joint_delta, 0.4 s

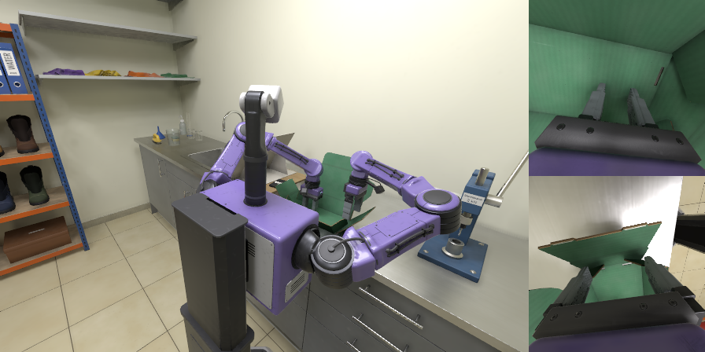R joints 116 36 77 97 -28 -113 6, 480 -122 91, -7 0 -100, -100 0 7, 93. L joints 134 16 44 98 -26 -72 73, 491 78 15, 0 0 -100, -1 100 0, 40. Torso joints 675. Base. Camera -376 -427 579, 68 63 -37, 68 -73 2

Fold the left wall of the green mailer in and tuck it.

R493484500510460534506493 L496502498499497501496501 B500500500
